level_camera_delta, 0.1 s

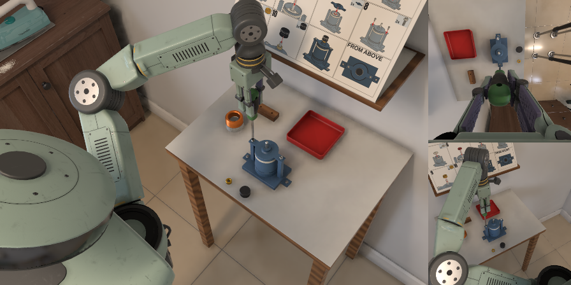R 18 791 684, 1 100 1, -73 1 -69, 31. Base. Camera 1064, -8 81 58, 100 10 0

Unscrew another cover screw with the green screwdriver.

R501502501499438499470 B500500500
